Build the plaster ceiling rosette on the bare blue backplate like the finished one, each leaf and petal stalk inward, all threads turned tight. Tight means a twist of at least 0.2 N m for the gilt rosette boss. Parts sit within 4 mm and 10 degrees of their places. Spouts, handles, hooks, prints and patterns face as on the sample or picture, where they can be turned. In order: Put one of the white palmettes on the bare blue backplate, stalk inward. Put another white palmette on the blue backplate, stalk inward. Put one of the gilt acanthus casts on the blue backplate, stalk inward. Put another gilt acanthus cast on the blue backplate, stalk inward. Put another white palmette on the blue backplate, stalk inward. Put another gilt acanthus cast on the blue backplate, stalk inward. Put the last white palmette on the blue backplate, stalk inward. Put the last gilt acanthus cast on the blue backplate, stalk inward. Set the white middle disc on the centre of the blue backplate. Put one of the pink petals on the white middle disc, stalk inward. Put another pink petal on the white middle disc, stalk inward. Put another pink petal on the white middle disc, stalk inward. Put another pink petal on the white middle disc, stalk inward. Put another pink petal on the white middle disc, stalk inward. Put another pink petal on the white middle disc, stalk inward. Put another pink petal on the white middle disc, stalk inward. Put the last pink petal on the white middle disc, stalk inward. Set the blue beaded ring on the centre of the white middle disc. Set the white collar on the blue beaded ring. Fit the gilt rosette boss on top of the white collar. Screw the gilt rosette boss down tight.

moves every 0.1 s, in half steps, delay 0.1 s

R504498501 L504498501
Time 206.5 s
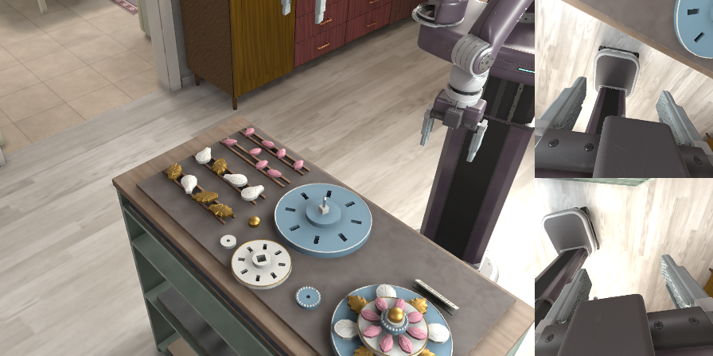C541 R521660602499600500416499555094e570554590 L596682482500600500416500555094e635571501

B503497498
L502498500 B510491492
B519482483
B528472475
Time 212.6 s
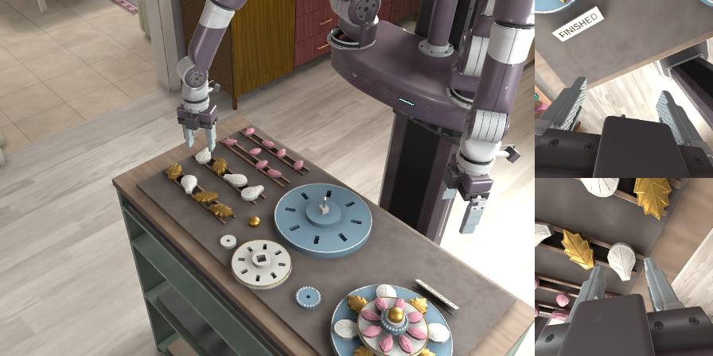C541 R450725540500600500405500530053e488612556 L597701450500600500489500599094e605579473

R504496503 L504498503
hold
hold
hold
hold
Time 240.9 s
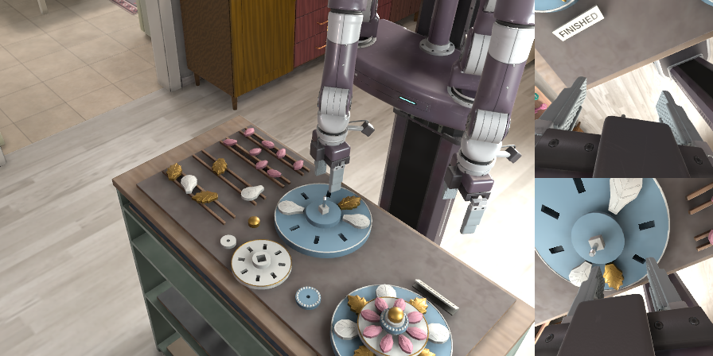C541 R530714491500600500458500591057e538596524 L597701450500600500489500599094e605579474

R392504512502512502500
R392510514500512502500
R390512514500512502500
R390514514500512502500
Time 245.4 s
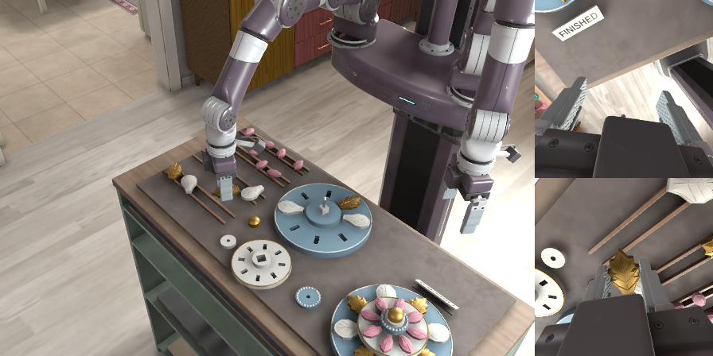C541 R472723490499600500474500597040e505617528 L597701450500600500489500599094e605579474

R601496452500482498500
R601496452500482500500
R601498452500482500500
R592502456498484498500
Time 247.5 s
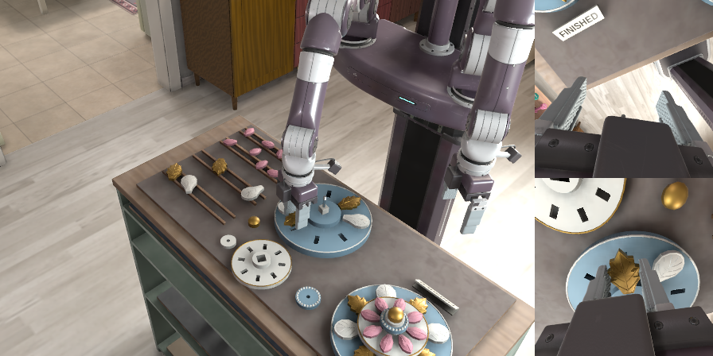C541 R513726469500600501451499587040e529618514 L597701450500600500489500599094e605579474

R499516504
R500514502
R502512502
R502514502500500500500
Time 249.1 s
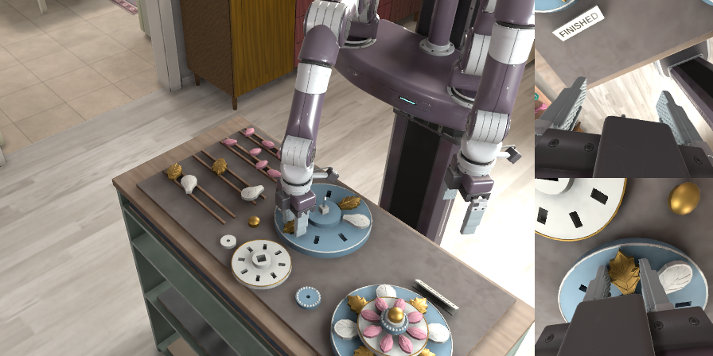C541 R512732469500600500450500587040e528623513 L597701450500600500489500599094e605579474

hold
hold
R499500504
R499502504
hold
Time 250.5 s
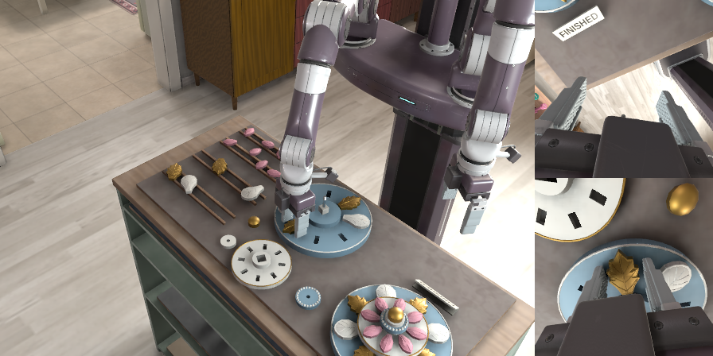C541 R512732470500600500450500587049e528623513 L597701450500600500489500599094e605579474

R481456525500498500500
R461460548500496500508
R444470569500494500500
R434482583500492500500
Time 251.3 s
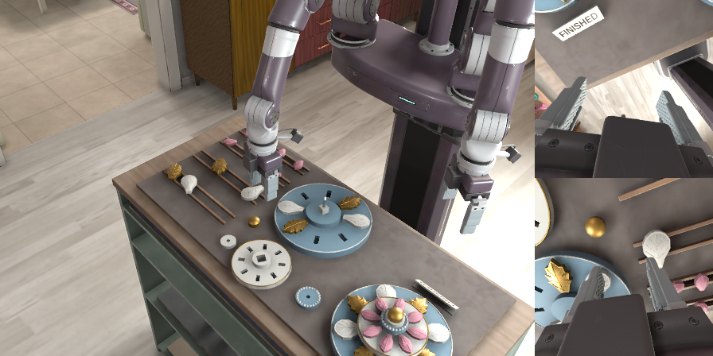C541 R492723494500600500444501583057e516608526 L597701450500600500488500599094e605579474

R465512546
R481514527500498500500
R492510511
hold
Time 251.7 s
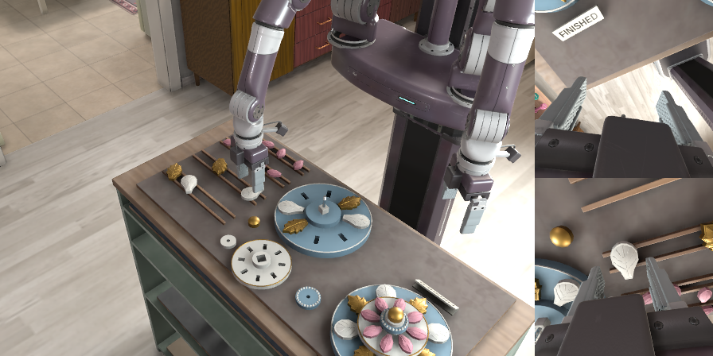C541 R485725502500600500442501581057e509609531 L597701450500600500489500599094e605579474

hold
R502498502
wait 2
R502514502
R502528502
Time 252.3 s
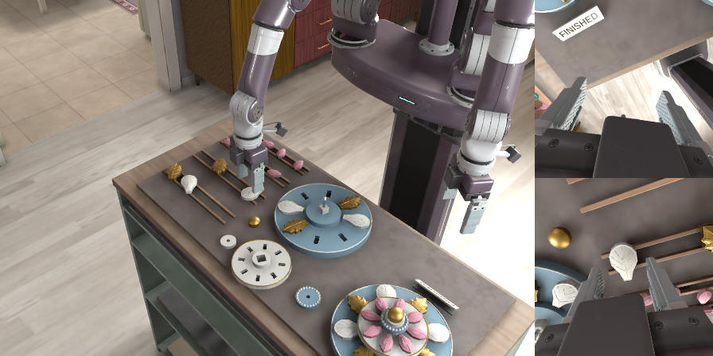C541 R485726502500600500442500581057e509610531 L597701450500600500489500599094e605579474

R502534502
R500532502
R502524502
R502514502
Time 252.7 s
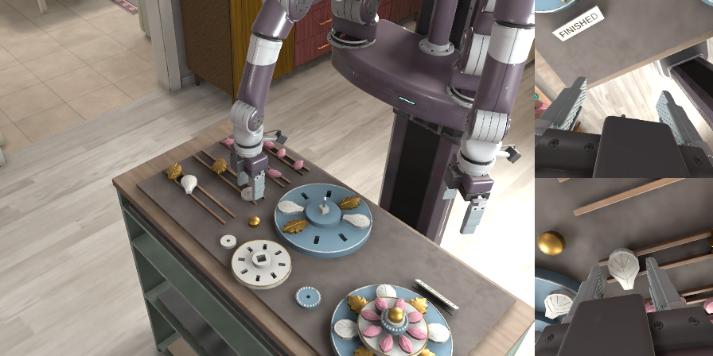C541 R485732502500600500442500581057e508615529 L597701450500600500489500599094e605579474

R500506502
hold
hold
R502498502500500500496
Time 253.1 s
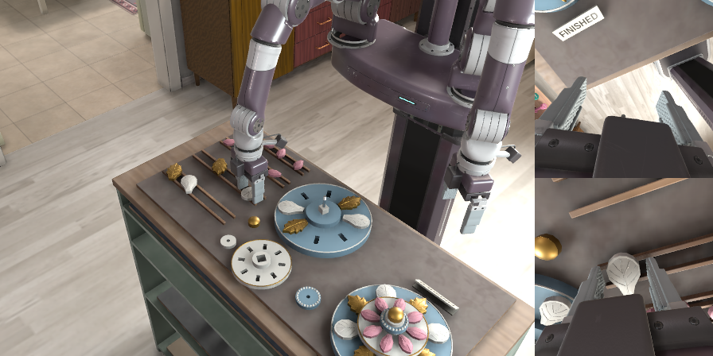C541 R485735502500600500442500581057e507617529 L597701450500600500489500599094e605579474

hold
R502498502500500500496
hold
R500498502500500500496
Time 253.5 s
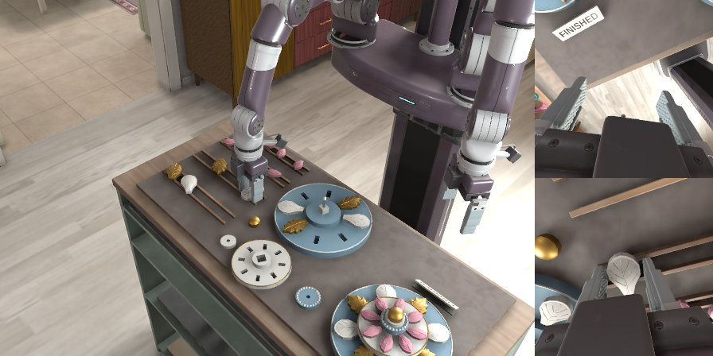C541 R485735502500600500442500581049e507617529 L597701450500600500489500599094e605579474

hold
R502498502500500500496
R502498502
R502498502500500500496
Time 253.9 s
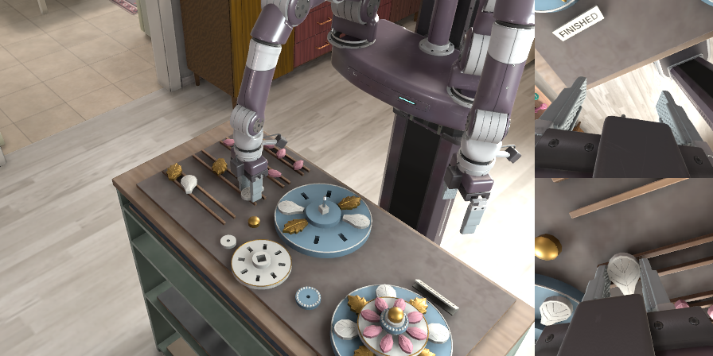C541 R485735502500600500442500581041e507617529 L597701450500600500489500599094e605579474

hold
R500496502500500500496
R500482502500500500505
R502464500500498502500
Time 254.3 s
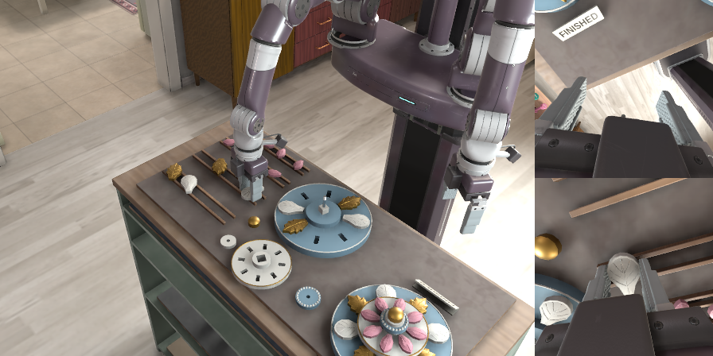C541 R485734502500600500442500581040e507617529 L597701450500600500489500599094e605579474

R510448492500490500500
R522442478500482500500
R543456455500476500500
R561478436500470500500
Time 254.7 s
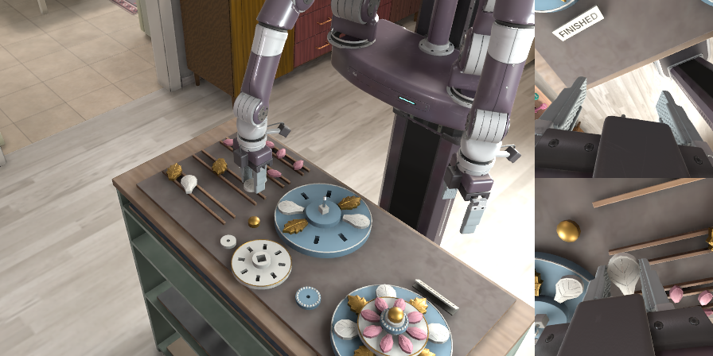C541 R488724498499600500435500576040e511609529 L597701450500600500489500599094e605579474

R571492426500468498500
R572496422498466498500
R574498422498466500500
R573498424498468500500
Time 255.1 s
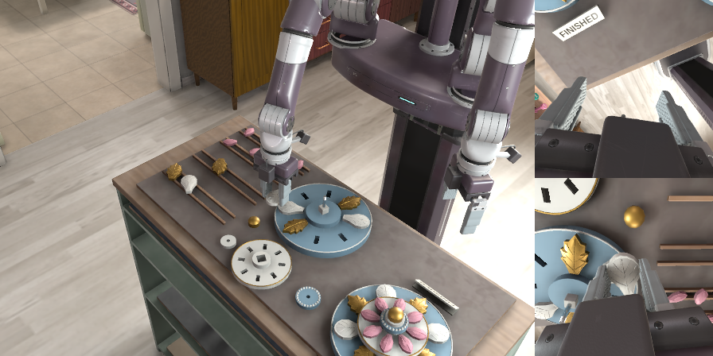C541 R503722482500600501419499558040e521610522 L597701450500600500489500599094e605579474

R573500424498468500500
R571502426500468498500
R562506432500470498500
R551510444498476500500
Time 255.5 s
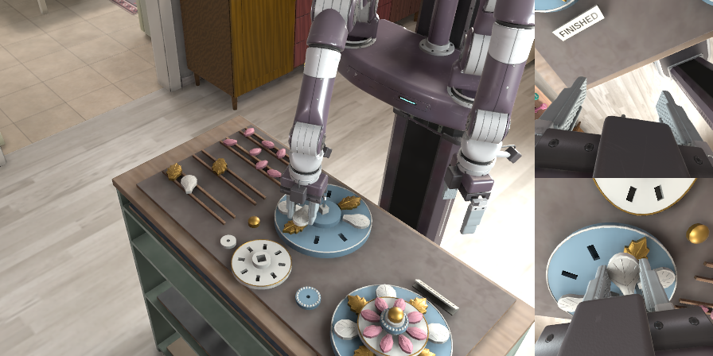C541 R518722466500600501407499538040e532616514 L597701450500600500489500599094e605579474

R533512465496482499500
R517512483498490500500
R507508493498496500500
hold
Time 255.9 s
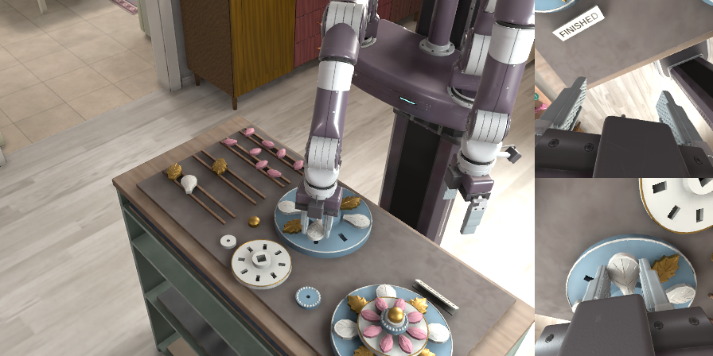C541 R524725459500600501404500527040e537622510 L597701450500600500489500599094e605579474

hold
hold
R502508500500498500500
R502516500
R502520500
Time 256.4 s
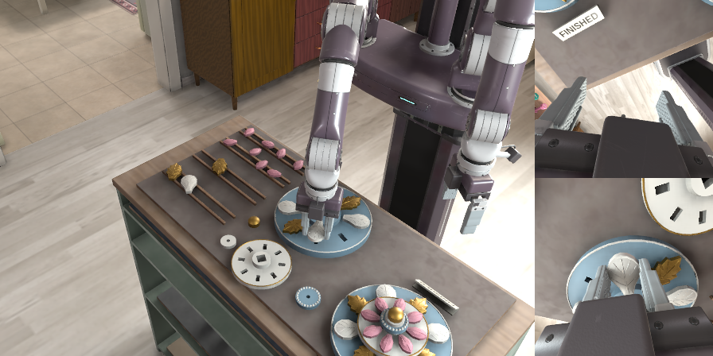C541 R525726458500600500404500527040e537623510 L597701450500600500489500599094e605579474

R500516502
R500514502
R499512504
R500514502
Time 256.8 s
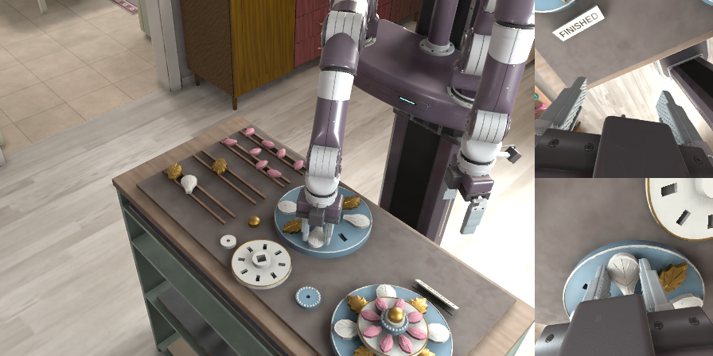C541 R525730458500600500403500526040e537627509 L597701450500600500489500599094e605579474

R500520502
R500512502
hold
R500512502
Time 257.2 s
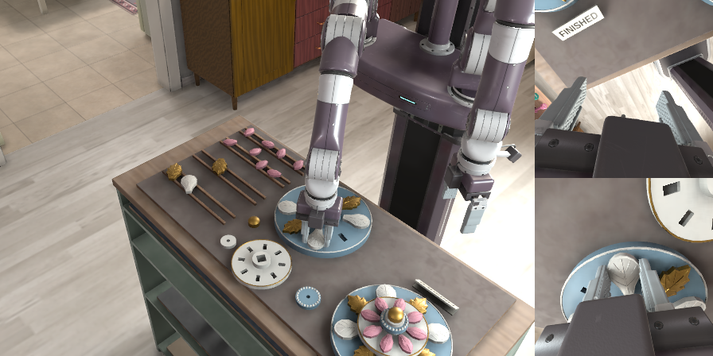C541 R525732458500600500403500526040e537629509 L597701450500600500489500599094e605579474

hold
R500512502500500500504
hold
R500516502
hold
R500518502
R500520502
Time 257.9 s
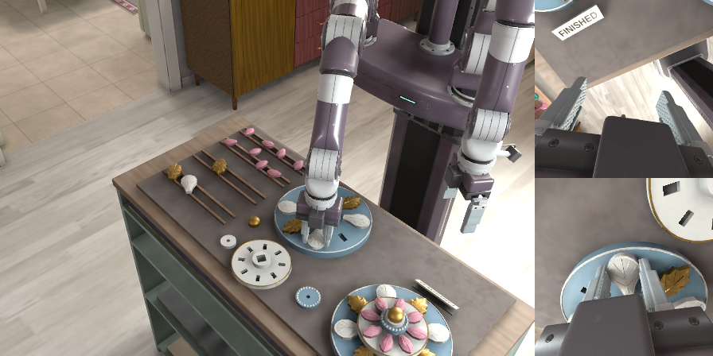C541 R525732458500600500404500526040e537629509 L597700451500600500489500599094e605579474

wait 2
R500508502500498500505
R500500502
R500496502
hold
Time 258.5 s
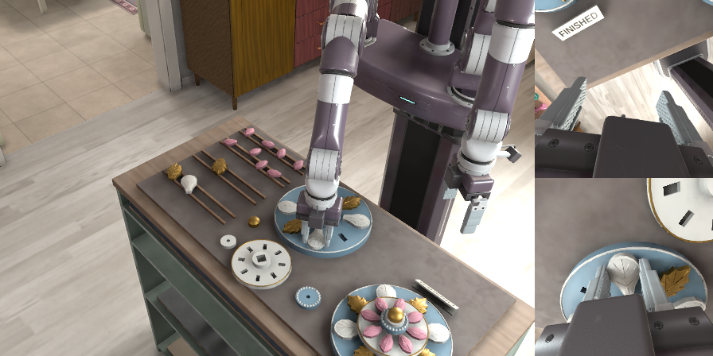C541 R525732458500600500403500526040e537629509 L597701450500600500489500599094e605579474

hold
hold
hold
hold
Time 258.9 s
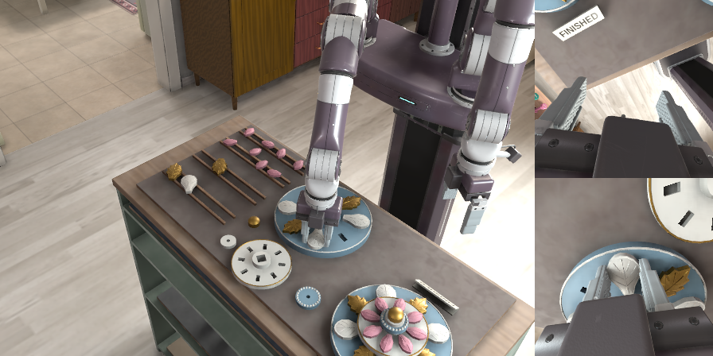C541 R525732458500600500403500525040e537628509 L597701450500600500489500599094e605579474

R500500500
R500502500
hold
R500500500498500500510
R500500500500500500509
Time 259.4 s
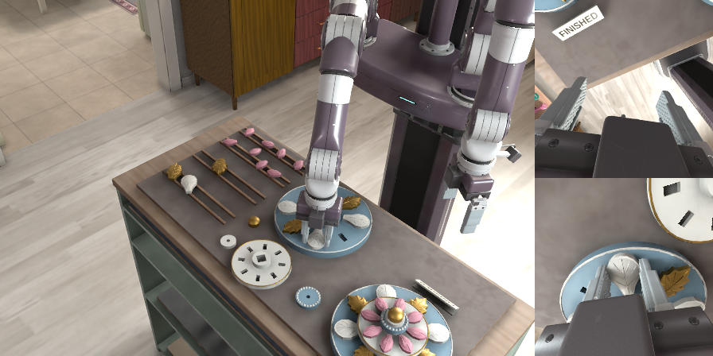C541 R525732458500600500403500526040e537629509 L597700450500600500489500599094e605579474

hold
R501498504
R501494506
R501480506
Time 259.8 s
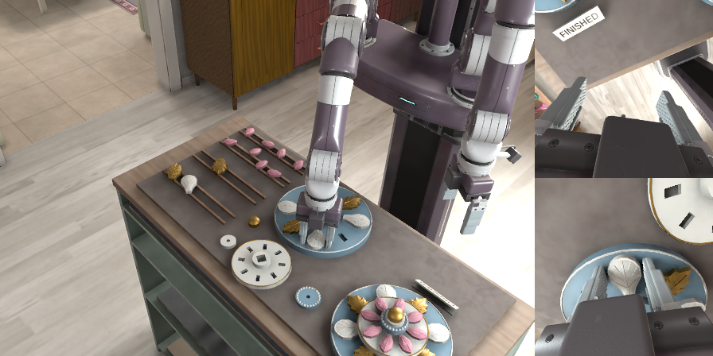C541 R525732458500600501403499526049e537629509 L597701450500600500489500599094e605579474

R497466506
R476460518
R453462536500498500508
R431470554500496498500
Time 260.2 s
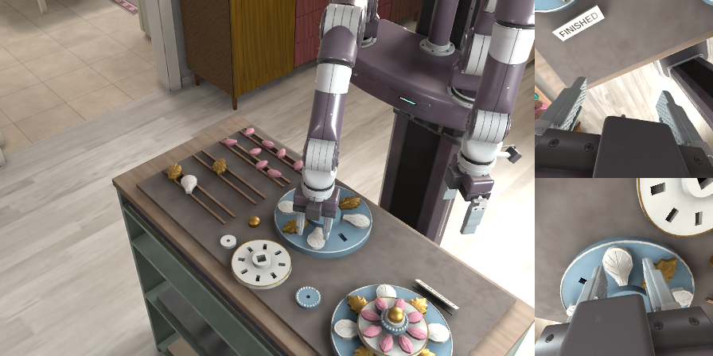C541 R521726460499600500403499525052e536623510 L597701450500600500489500599094e605579474

R416482566500496498500
R410492569500496500500
R410496569500496500500
R410498569502494500500
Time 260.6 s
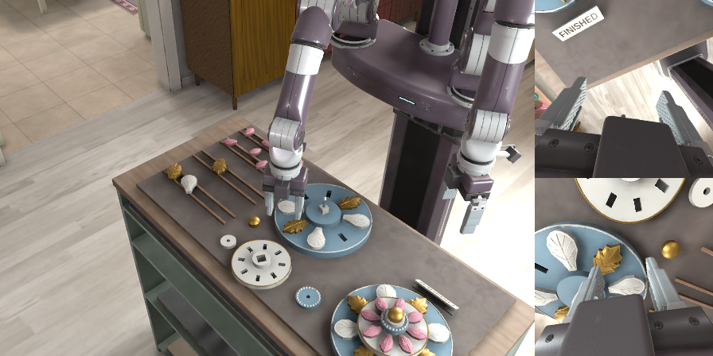C541 R504722473500600500402500522057e525616517 L597701450500600500489500599094e605579474

R410498567
R410498567500496502500
R410498569500496500500
R410498569500494500500
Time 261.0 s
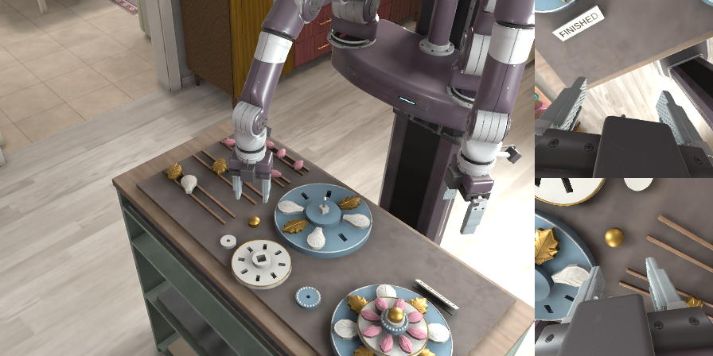C541 R485722487500600500402500519057e513613524 L597701450500600500488500599094e605579474

R408498568
R410498569502496502500
R410498567502494502500
R408498566
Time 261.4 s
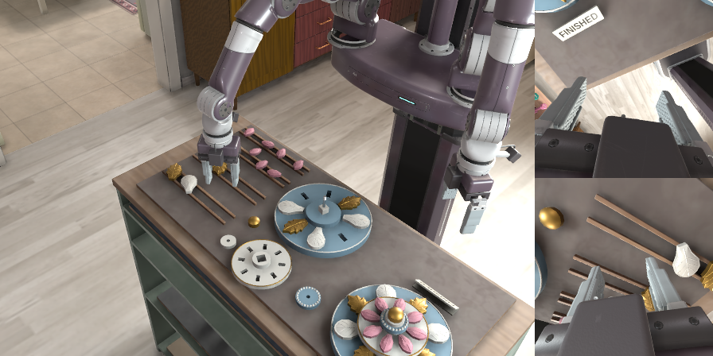C541 R465722501500600500401500515057e502614533 L597701450500600500489500599094e605579474

R408500566500496500500
R410500567500496500500
R411502565500496502500
R422506559500496502500
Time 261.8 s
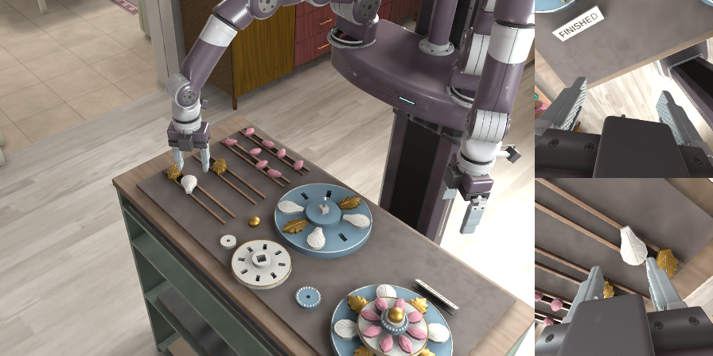C541 R446722515501600500401501512057e491619543 L597701450500600500489500599094e605579474

R436510549502496502500
R457514533
R476516518
R491508506500498500500
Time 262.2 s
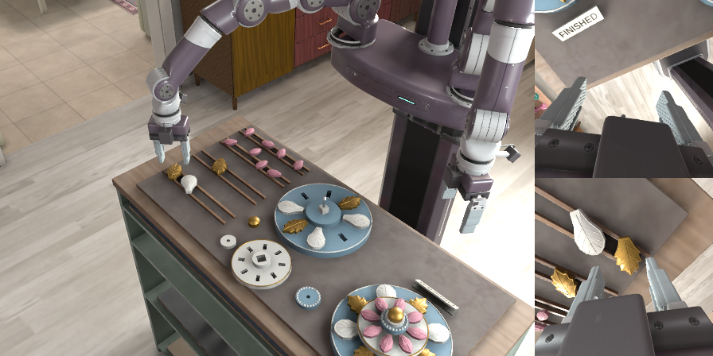C541 R434725524500600500400500510057e485627549 L597700450500600500489500599094e605579474

hold
hold
hold
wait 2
R504500499
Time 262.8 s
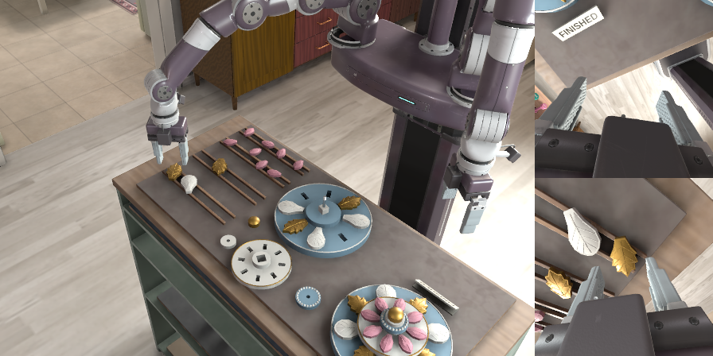C541 R433725525500600500400500509057e484629550 L597701450500600500489500599094e605579474

hold
R502498500
hold
hold
R500512502
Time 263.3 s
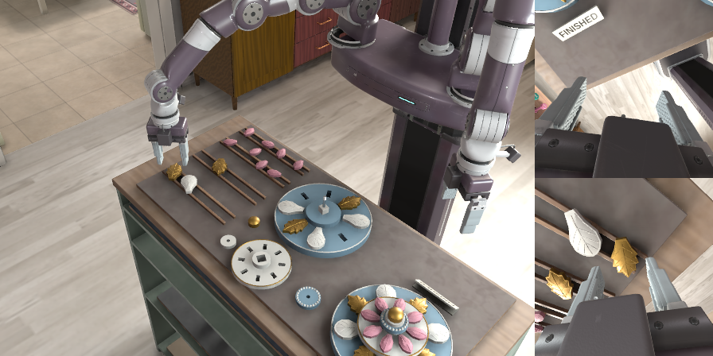C541 R433726524500600500400500509057e484629550 L597701450500600500489500599094e605579474

R500528502500502500500
R500534502
R500532502
R502524502
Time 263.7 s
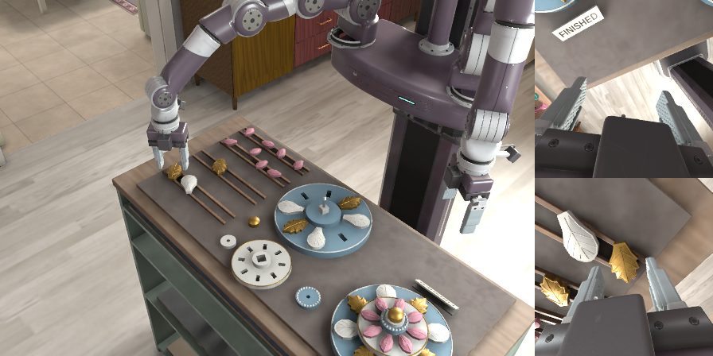C541 R433730524501600500400501510057e484634550 L597701450500600500489500599094e605579474

R504514501e496508497 Le498500502
R502506500
hold
hold
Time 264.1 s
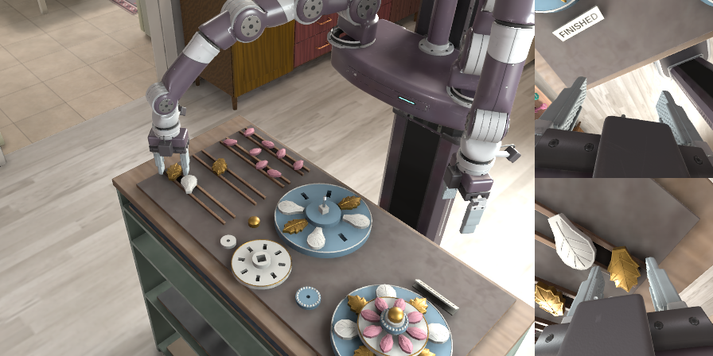C541 R433734524500600500400500510057e483637549 L597700450500600500489500599094e605579474

R502496500500500502496
hold
R502498502500500500496
hold
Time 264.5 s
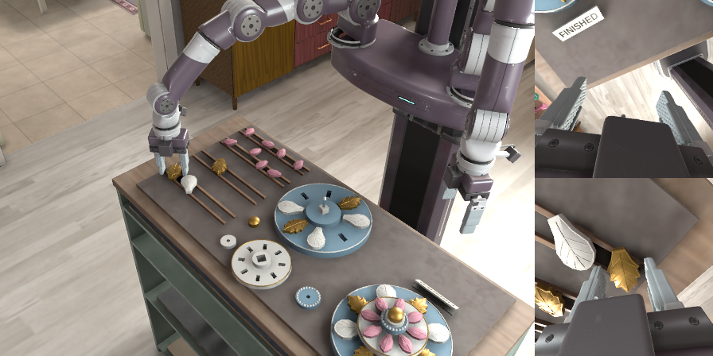C541 R433734524500600500400500510053e483636549 L597701450500600500489500599094e605579474

R502498502500500500496
hold
R502498500500500500496
hold
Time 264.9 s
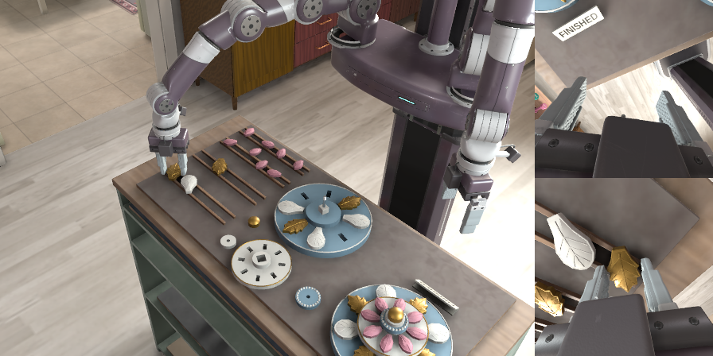C541 R433734524500600500400500510045e483636549 L597701450500600500489500599094e605579474

R502498500500500500496
hold
R502496502500500500496
R502482502500500500505
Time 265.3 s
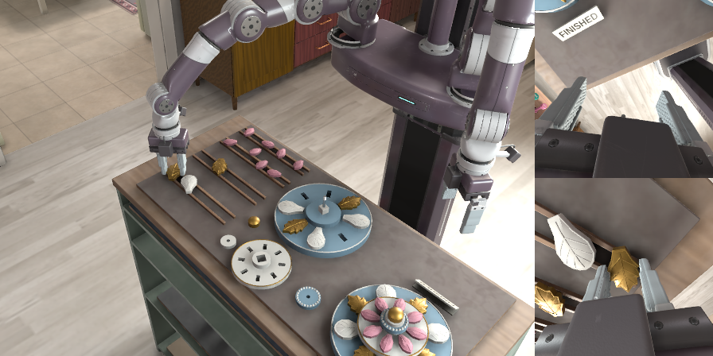C541 R433734524500600500400500510040e483636549 L597701450500600500489500599094e605579474

R504466501
R521454494500494500500
R545450488500488500500e507468493 Le496498491
R573458481500484500500
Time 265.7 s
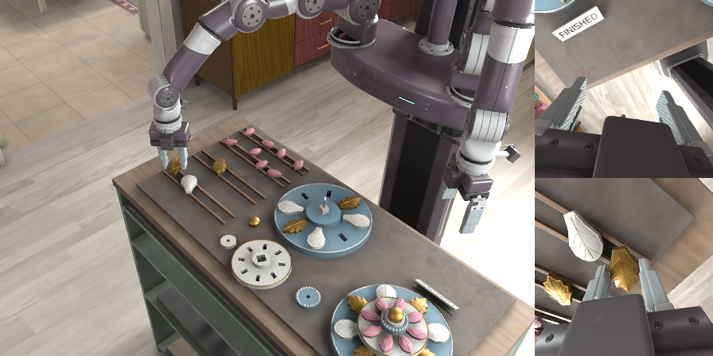C541 R435728523500600500400500507040e484630549 L597700450500600500489500599094e605579474

R594472475500482500500
R603484472500480498500
R603492470500480498500
R603496470500480498500
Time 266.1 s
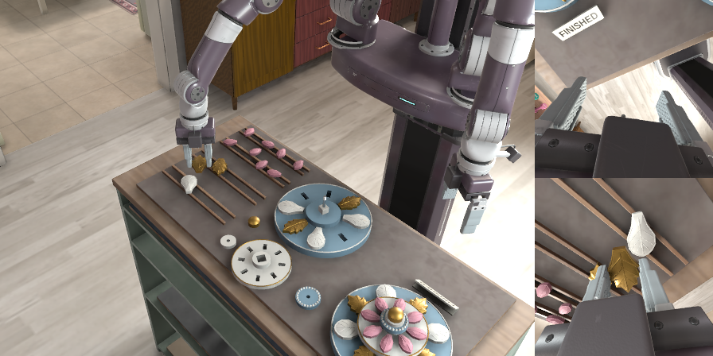C541 R454723518499600500400499494040e493617545 L597701450500600500489500599094e605578473

R605498471498480498500
R605498473498480498500
R605498473500480498500
R603496472500480498500
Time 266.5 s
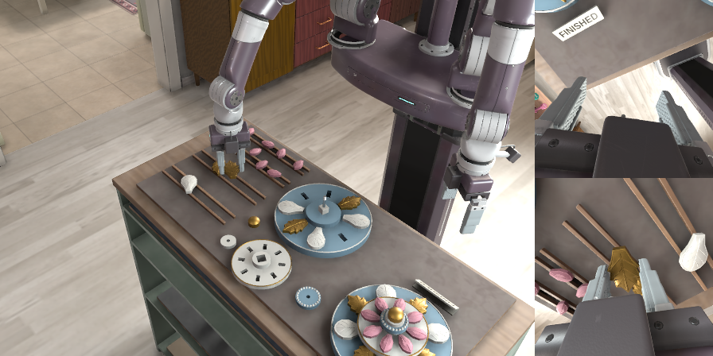C541 R475723511499600500402499480040e504609540 L597701450500600500489500599094e605578473

R603496470500480498500
R601498470500480498500
R601498472500480498500
R601498472498480500500
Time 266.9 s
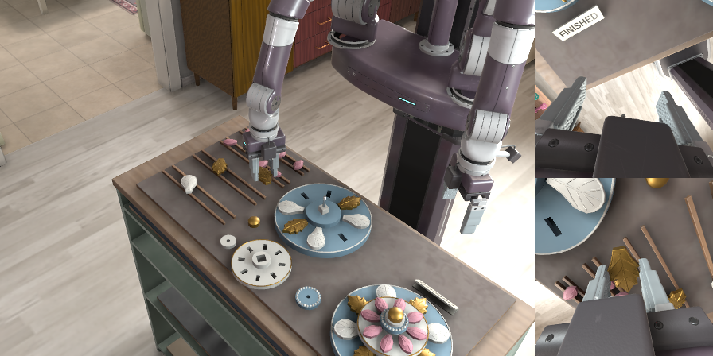C541 R497722505499600501406500466040e516605534 L597701450500600500489500599094e605578473

R601500472498480500500
R588504476498484498500
R571510481500486498500
R545514488500490498500
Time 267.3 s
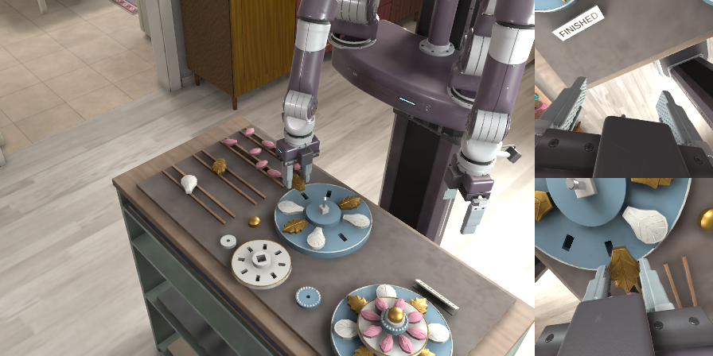C541 R516723499499600500411499454040e528603528 L597701450500600500489500599094e605578473

R523516496500494498500
R510510502
R504502501498498500500
hold
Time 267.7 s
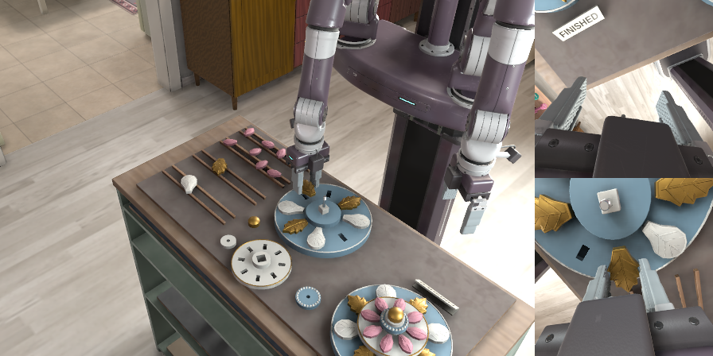C541 R521726497500600500413500451040e532606526 L597701450500600500489500599094e605578473

hold
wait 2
R497500504
hold
hold
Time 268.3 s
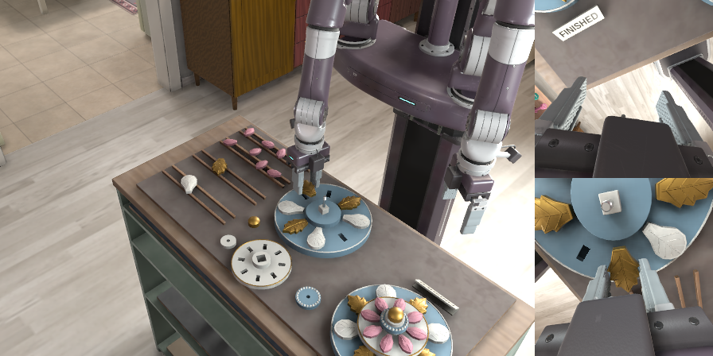C541 R521726497500600500413500450040e532606526 L597701450500600500489500599094e605578473

hold
R499508504
R497518506
R497520506
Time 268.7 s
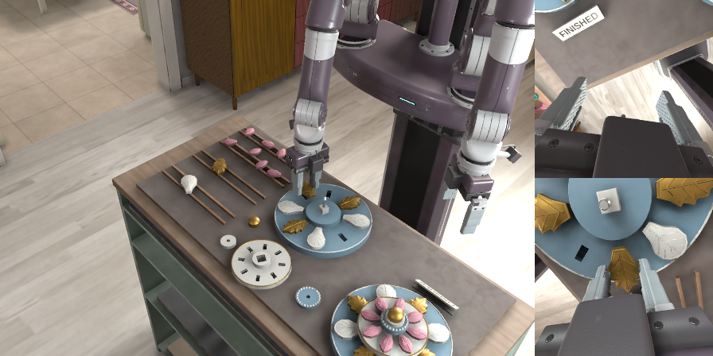C541 R520727497500600500413500450040e531606526 L597701450500600500489500599094e605578473

R499516504
R499512504
R502512502
R500514502
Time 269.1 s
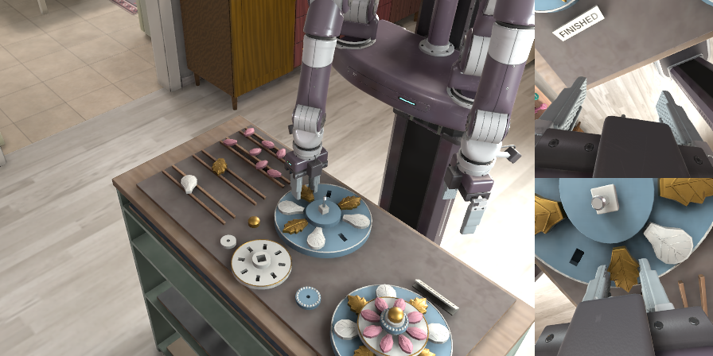C541 R520731498500600500413500450040e530610524 L597701450500600500489500599094e605578473

R500518502
R499514504
hold
hold
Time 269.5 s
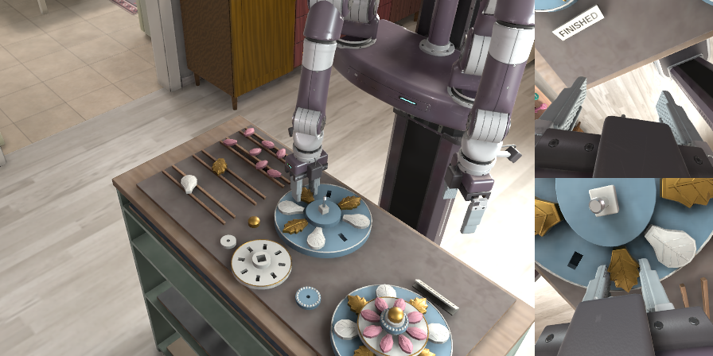C541 R520732498500600500413500450040e530611524 L597701450500600500489500599094e605578473

hold
R499514504
R499516504
hold
hold
